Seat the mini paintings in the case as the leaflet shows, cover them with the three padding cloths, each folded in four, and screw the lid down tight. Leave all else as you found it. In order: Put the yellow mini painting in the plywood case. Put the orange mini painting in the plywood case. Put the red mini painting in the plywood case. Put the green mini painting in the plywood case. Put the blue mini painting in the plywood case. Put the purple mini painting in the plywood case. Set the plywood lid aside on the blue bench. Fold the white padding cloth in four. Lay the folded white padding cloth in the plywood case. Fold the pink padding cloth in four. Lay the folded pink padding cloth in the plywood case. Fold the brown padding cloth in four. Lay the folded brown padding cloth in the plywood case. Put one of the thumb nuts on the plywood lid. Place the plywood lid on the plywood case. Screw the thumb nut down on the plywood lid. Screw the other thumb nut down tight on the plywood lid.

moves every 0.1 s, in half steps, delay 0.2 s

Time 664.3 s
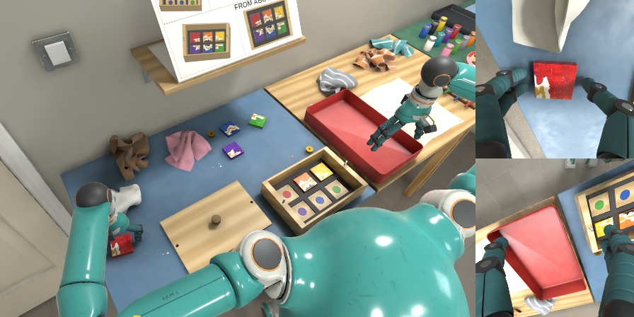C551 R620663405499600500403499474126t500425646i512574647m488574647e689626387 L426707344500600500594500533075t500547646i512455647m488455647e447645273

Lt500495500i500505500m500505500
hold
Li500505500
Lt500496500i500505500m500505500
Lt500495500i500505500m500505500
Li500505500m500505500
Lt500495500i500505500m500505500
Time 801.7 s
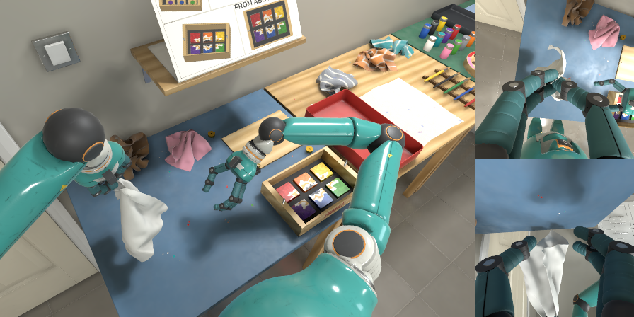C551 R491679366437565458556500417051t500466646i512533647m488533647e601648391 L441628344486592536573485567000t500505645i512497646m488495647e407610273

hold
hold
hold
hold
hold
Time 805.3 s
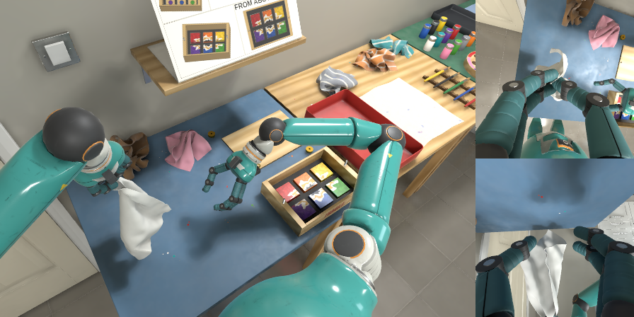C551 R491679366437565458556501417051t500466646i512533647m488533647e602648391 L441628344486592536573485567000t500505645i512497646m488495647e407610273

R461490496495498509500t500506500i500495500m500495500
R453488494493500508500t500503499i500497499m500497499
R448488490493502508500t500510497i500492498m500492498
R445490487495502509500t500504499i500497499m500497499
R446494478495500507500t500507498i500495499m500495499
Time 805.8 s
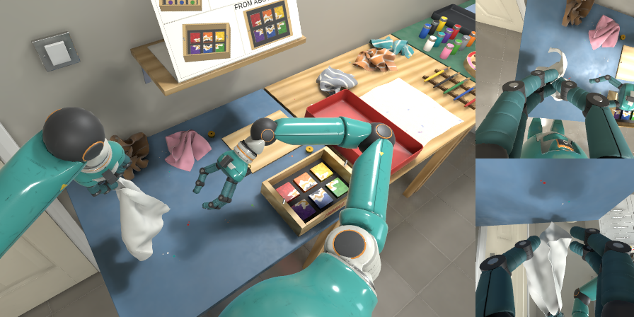C551 R483677365434559454557500418040t500472646i512528647m488528647e595650394 L441628344486592536573485567000t500505645i512497646m488495647e407610273

R448498475496500505500t500496501i500502501m500502501e450506514
R450500473e449500511
R457500472499500502500t500495502e452498508
R463500474499500502500
R467500480
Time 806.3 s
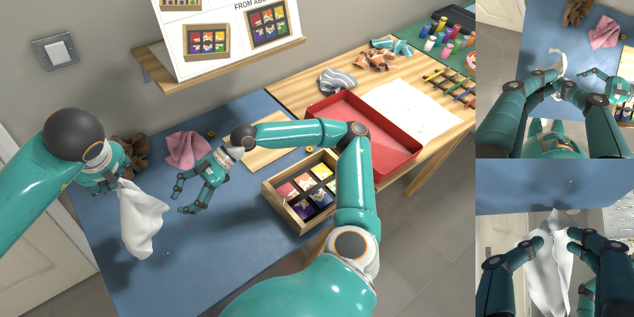C551 R468676360431554452556499417033t500475645i512525646m488525646e581653398 L441628344486592536573485567000t500505645i512497646m488495647e407610273

R474502484
R479502486
hold
R497500497
hold
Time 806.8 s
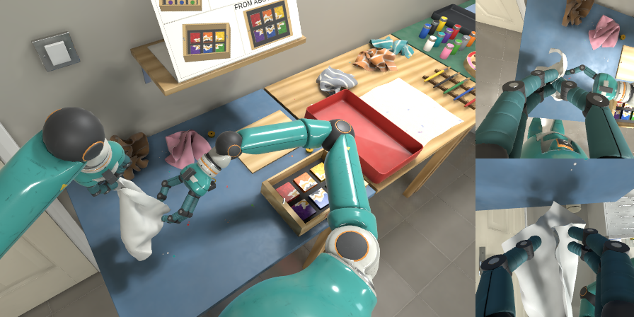C551 R460676354430553452556499417036t500473646i512526646m488526646e572653399 L441628344486592536573485567000t500505645i512497646m488495647e407610273

hold
hold
hold
hold
Rt500506500i500495500m500495500
hold
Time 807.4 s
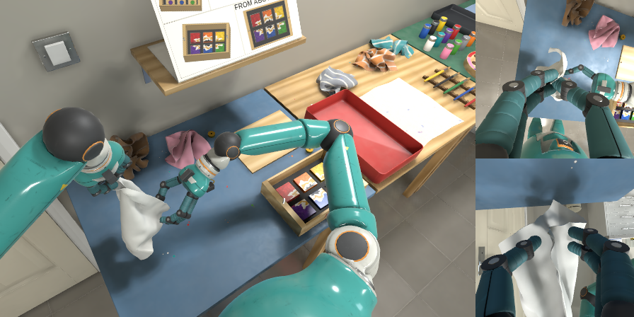C551 R459676354430553452556500417036t500473646i512526646m488526646e571653399 L441628344486592536573485567000t500505645i512497646m488495647e407610273

Rt500506500i500495500
Rt500506500i500495500m500495500
Rt500506500i500495500m500495500
Rt500506500i500495500
Rt500506500i500495500m500495500
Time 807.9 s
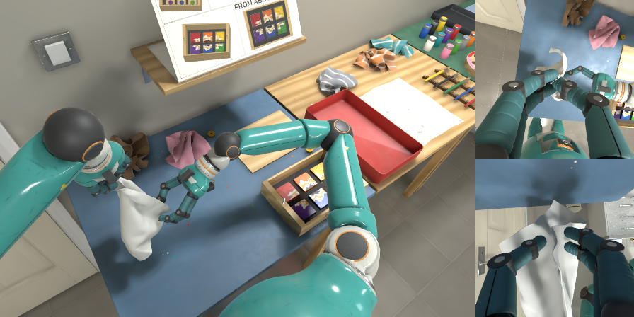C551 R459676354430553452556500417022t500481646i512520647m488520646e571653399 L441628344486592536573485567000t500505645i512497646m488495647e407610273

Rt500506500i500495500m500495500
Rt500506500i500495500m500495500
Rt500506500i500495500m500495500
Rt500506500i500495500m500495500
Rt500506500i500495500m500495500
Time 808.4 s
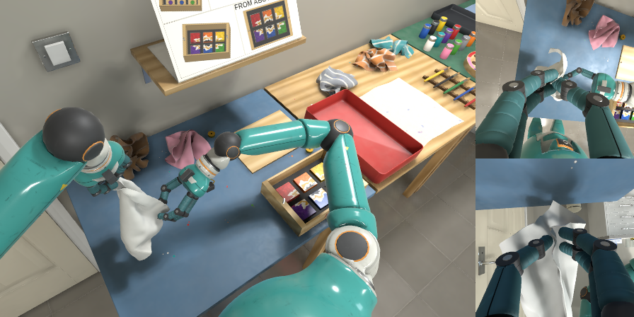C551 R459676354430553452556500417006t500490646i512513647m488513647e571653399 L441628344486592536573485567000t500505645i512497646m488495647e407610273

Rt500506500i500495500m500495500
Ri500494500m500495500
Ri500494499m500494499
Rt500503499i500492499m500492499
Rt500503498i500492499m500492499
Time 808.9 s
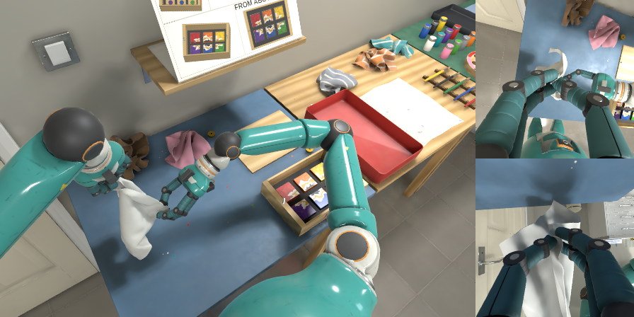C551 R459676354430553452556500417000t500494647i512508648m488509648e571653399 L441628344486592536573485567000t500505645i512497646m488495647e407610273

Rt500507497i500495498m500495498
Rt500517492i500488494m500489494
Rt500526486i500482490m500482490
Rt500529482i500478488m500478488
hold
hold
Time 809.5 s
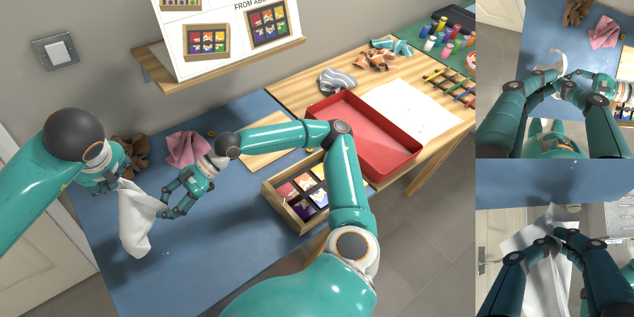C551 R459676354430553452556500417000t500494647i512506648m488507648e571653399 L441628344486592536573485567000t500505645i512497646m488495647e407610273

hold
hold
hold
hold
hold
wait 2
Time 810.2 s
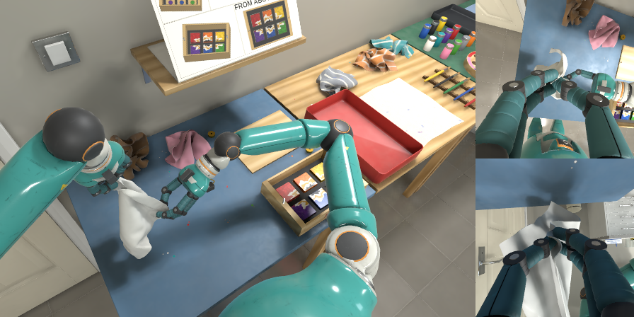C551 R459676354430553452556500417000t500495647i512505648m488507648e571653399 L441628344486592536573485567000t500505645i512497646m488495647e407610273

hold
R506498502503500499500 L501502498500496500500
R509496503505502498500 L503502497501492498500
R511494504506502496500 L503502497501490496500
R515494505507502492500 L503504497502488494500
R518492504510502491500 L504506495502484494500
R519490505512502491500 L505506493502482494500
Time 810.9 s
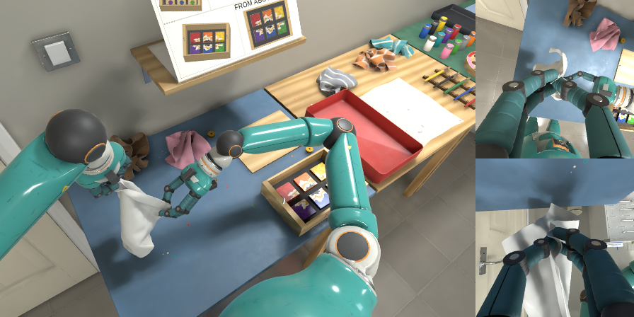C551 R461675355431556455556501417000t500495647i512505648m488507648e572651399 L441628343486592536568483571000t500505645i512497646m488495647e407610273

R523488506512502491500 L506506494503480492500
R525486507512502490500 L506506494501480492500
R525484507515502488500e511466493 L506508494501478492500
R527482508515502488500e512464491 L506508494503476491500
R529480508515504488500 L505508493503474491500
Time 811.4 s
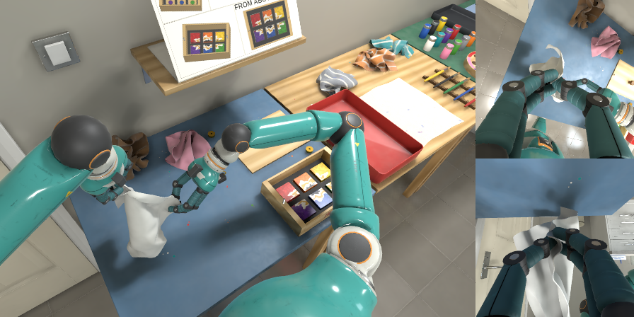C551 R468672356436567463554506416000t500495647i512505647m488507647e575645398 L443630342486593535553477582000t500505645i512496646m488496646e407610272

R531478509516504486500 L505508491503474491500
R530474511517504487500 L507508492503474491500e502492490
R529472508517502487500 L509510493502472490500
R529470508517502487500 L509510493502472490500
R527470508518504485500 L507510492503472491500
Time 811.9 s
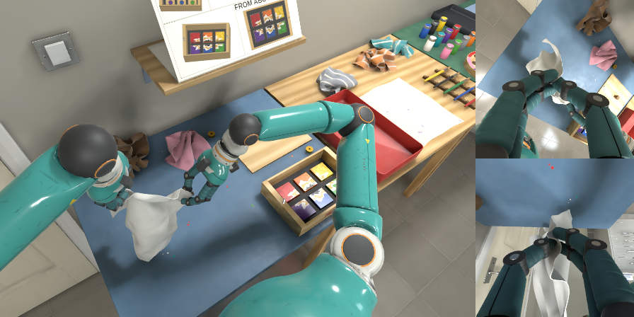C551 R476666359443579476552512416000t500495647i512505647m488507647e578635395 L444632340486593534529471591000t500505645i512496646m488496646e407609270

R527468508518504485500 L507508492503472491500
R526466505517504487500 L508508490503472491500
R524466504517504487500 L507510492503472491500
R522466504516504486500 L507510492503472491500
R518466502516504486500 L507508492503474491500e496508505
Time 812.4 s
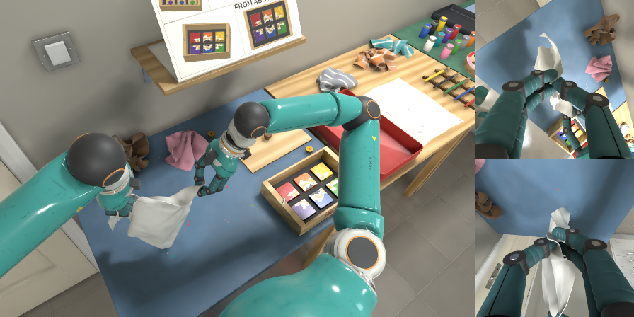C551 R484657362453588492551520416000t500495647i512505647m488507647e578627392 L447635337485593533500466594000t500505645i512496646m488496647e407608269

R517468500517504487500 L507508492503474491500
R515470499517504487500 L506510494502474490500
R513472498515502488500e485468484 L507508492501476492500
R511474498514502490500 L506506494503476492500
R511476498514504490500 L506506494503478492500
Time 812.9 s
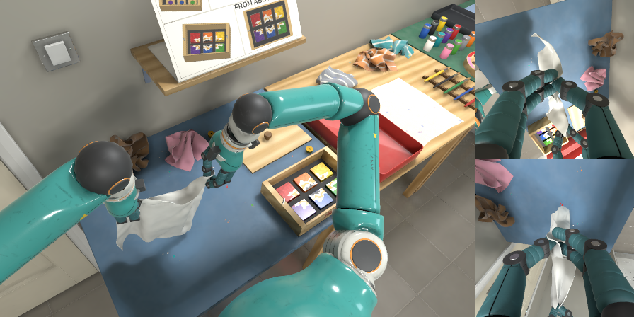C551 R489649362464593508551527418000t500495647i512505647m488507647e573619389 L449638335485594532473465590000t500505645i512496646m488496647e406609269

R509478499512504490500 L505506493502480494500
R505480498512502491500 L504506495502482494500
R506482496511502493500 L504506495502484494500
R506486496509502493500 L504506495502486494500
R503488497508502495500 L503504497501488496500e497506508
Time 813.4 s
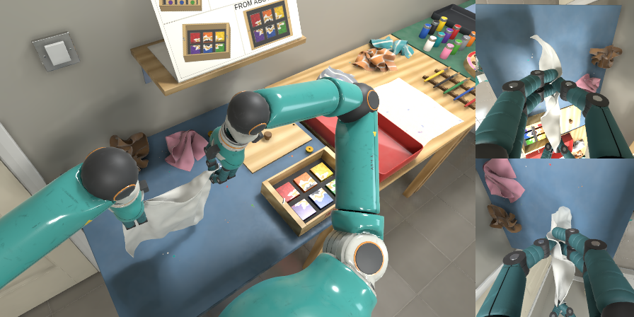C551 R492642362472594520552532420000t500495647i512505647m488507647e569612386 L450639334485594531454465582000t500504644i512496646m488496647e407609269

R503492499506502496500 L503502499501490498500
R502496501
hold
L501500498
hold
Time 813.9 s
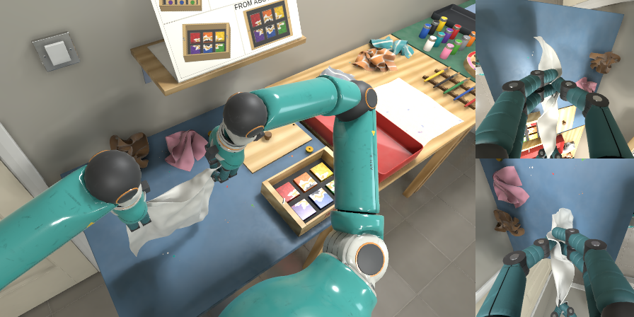C551 R493640362477594525552534421000t500495647i512504647m488506647e566609384 L451640333484594531447466577000t500504644i512496646m488496646e406609269

L500500500
hold
hold
hold
hold
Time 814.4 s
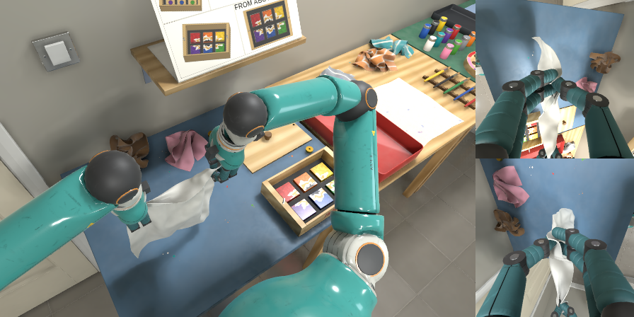C551 R493640362476594525552534421000t500495647i512504647m488507647e566609384 L451640333484594531447466577000t500504644i512496646m488496647e406609269

hold
hold
hold
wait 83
R505504491 L505504491
R512508483 L509510482
